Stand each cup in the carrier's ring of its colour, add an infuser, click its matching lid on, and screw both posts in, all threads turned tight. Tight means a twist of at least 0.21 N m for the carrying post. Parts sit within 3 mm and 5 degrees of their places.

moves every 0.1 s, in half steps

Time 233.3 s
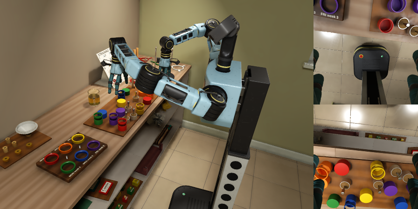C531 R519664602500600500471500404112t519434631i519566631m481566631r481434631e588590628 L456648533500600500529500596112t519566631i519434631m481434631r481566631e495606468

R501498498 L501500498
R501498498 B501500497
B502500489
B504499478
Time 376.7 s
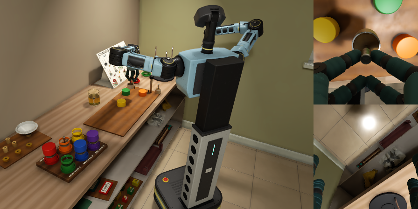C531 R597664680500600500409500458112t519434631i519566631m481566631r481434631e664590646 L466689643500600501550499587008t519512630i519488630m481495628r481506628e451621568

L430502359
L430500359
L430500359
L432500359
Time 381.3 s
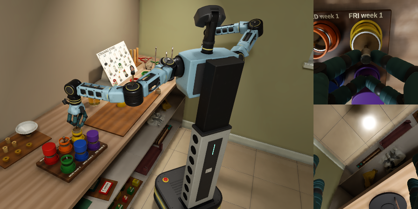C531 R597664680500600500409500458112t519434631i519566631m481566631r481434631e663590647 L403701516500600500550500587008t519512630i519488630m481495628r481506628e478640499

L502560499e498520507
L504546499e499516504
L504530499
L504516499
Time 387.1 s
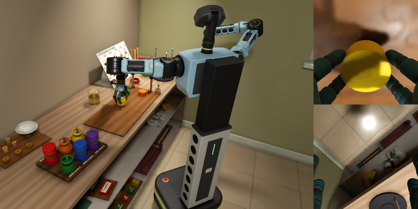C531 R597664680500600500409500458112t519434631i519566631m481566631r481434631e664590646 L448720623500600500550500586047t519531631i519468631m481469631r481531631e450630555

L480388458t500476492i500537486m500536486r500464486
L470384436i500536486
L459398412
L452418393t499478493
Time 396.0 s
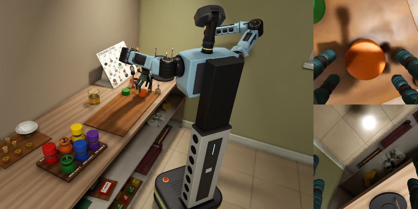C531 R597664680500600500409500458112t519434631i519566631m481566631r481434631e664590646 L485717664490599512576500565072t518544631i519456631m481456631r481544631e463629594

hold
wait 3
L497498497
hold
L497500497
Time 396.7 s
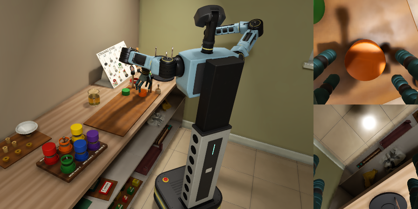C531 R597664680500600500409500458112t519434631i519566631m481566631r481434631e664590646 L485717664490599513576500564072t518544631i519456631m481456631r481544631e463629594

hold
hold
L499514498t500495500i500505500m500505500r500494500
L499528498
L499540498t500495500i500505500m500506500
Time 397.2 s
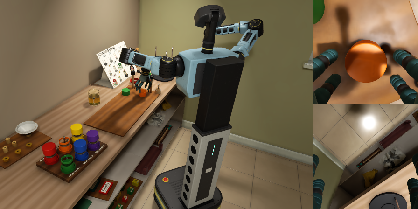C531 R597664680500600500409500458112t519434631i519566631m481566631r481434631e664590646 L485718664490599512576500564067t518541631i519458631m481458631r481541631e463630594

L499540498t500495500i500505500m500505500r500495500
L499530498t500495500i500505500m500505500r500495500
L499516498t500495500i500505500m500505500r500495500
Lt500495500i500505500m500505500r500495500
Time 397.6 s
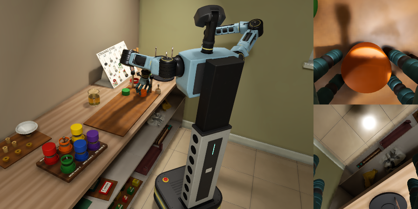C531 R597664680500600500409500458112t519434631i519566631m481566631r481434631e664590646 L485724664490599512576500565054t518535631i519464631m481465631r481535631e464633595

Lt500495500i500505500m500505500r500495500
L501492498t500495500i500505500m500505500r500495500
L499480496t500496499i500506499m500506499r500494499
L495456495501496502500t500487497i500521495m500520495r500480495
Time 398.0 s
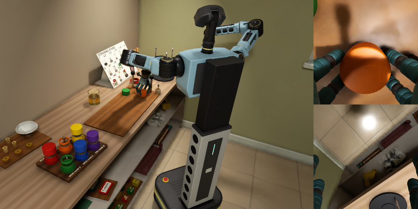C531 R597664680500600500409500458112t519434631i519566631m481566631r481434631e664590646 L485723664490599513576500564049t519531631i519467631m481467631r481532631e464633595

L489432491501492502500t500479493i500534489m500533489r500468489
L485402481500486500500t500477492i500536486m500536486r500465486
L479384470500482500500r500466487
L467380447500478500500e464442435
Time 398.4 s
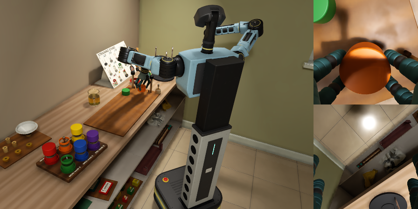C531 R597664680500600500409500458112t519434631i519566631m481566631r481434631e664590646 L483711662488599512573500569044t519529630i519469631m481469631r481530630e460627591

L454392421500478500500t499479494e457446410
L438416397498476499500
L430442380498476499500
L425464369498476499500
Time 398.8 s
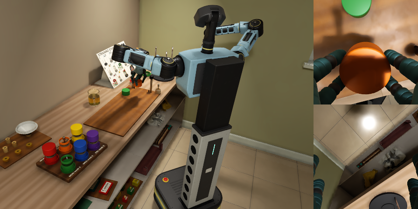C531 R597664680500600500409500458112t519434631i519566631m481566631r481434631e664590646 L475696649487599511564499577044t519529630i519469631m481469631r481530630e453620575

L423482363498476501500
L423492362498476499500
L423498362498478499500
L423500362498478499500
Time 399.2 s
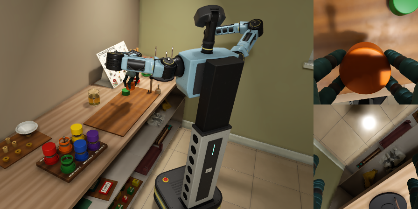C531 R597664680500600500409500458112t519434631i519566631m481566631r481434631e664590646 L462694628487599510554499584044t519529630i519469631m481469631r481530630e450623551

L423500362498476501500
L423500362498476501500
L423500362498476501500
L422500360496476501500e565556372
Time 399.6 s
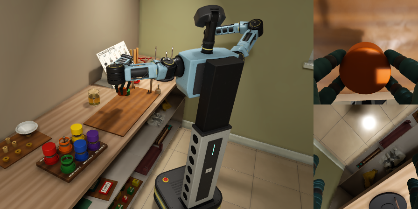C531 R597664680500600500409500458112t519434631i519566631m481566631r481434631e664590646 L450694607486599508543498590044t519529630i519469631m481469631r481530630e455631527

L422502360496476501500e573556382
L422502360498476501500
L423502362498476501500
L422502360498476501500e578534423
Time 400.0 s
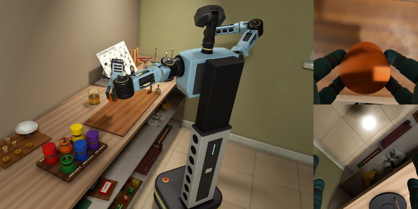C531 R597664680500600500409500458112t519434631i519566631m481566631r481434631e664590647 L440694589485599506533499595044t519529630i519469631m481469631r481530630e467639509

L422500360498476501500e572526437
L422500360498476501500e565520449
L422500360498476501500e555514460
L422500360498478501500e547510468
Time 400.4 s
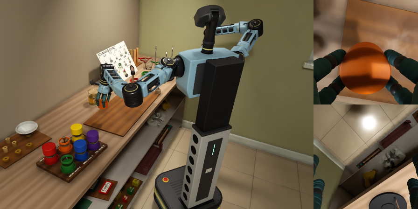C531 R597663680500600500409500458112t519434631i519566631m481566631r481434631e663590647 L426694565485599504519499598044t519529630i519469631m481469631r481530630e478643500

L422500360498476501500e537504475
L422500360498476501500e528502482
L422500360498476501500e516500489
L422500360498476501500e505500496
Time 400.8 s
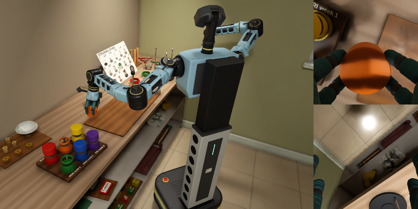C531 R597664680500600500409500458112t519434631i519566631m481566631r481434631e663590647 L414694544486599502507499600044t519529630i519469631m481469631r481530630e483643497

L422498360498478501500e496496501
L422498360498478501500e487490506
L422498360496476501500e477488513
L423500362496476501500e468486519
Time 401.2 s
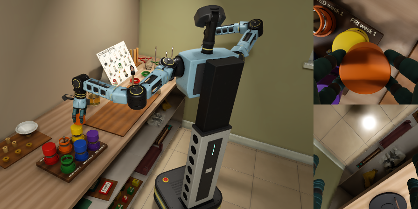C531 R597664680500600500409500458112t519434631i519566631m481566631r481434631e663590647 L402694522486599500495499600044t519529630i519469631m481469631r481530630e482643497

L427500369497476503500e459488526
L435506383499476502500e457488531
L448512402499478502500e459492532
L464518431498480501500
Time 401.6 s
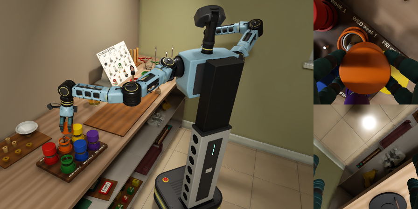C531 R597663680500600500409500458112t519434631i519566631m481566631r481434631e663590647 L391695504486599499482499598044t519529630i519469631m481469631r481530630e475641502

L480520456496482501500
hold
L497506490
hold
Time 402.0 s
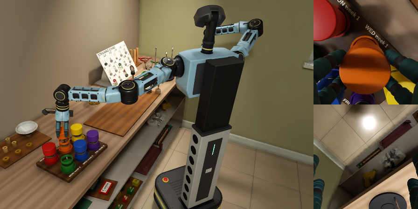C531 R597664680500600500409500458112t519434631i519566631m481566631r481434631e663590647 L388698498487599496475500597044t519529630i519469631m481469631r481530630e472640504

hold
hold
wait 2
L504498501
hold
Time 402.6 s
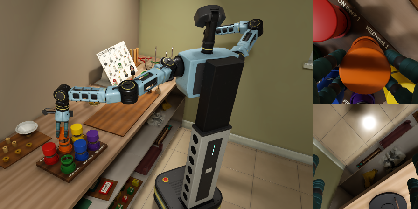C531 R597664680500600500409500458112t519434631i519566631m481566631r481434631e663590647 L388698498486599496474500597044t519529630i519469631m481469631r481530630e472640504

hold
hold
L506512500i501535486m501536486r501466487
L506524500
L508534500
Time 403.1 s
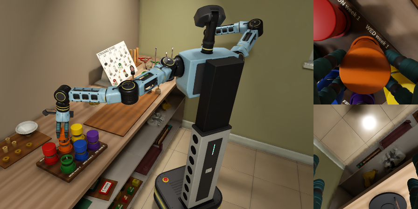C531 R597664680500600500409500458112t519434631i519566631m481566631r481434631e663590647 L388700498486599496474500597044t519529630i519469631m481469631r481530630e472641504

L506536498
L504532499
L502526499i501535486m501536486r501466487
L502524499i501535486m501536485r501466487
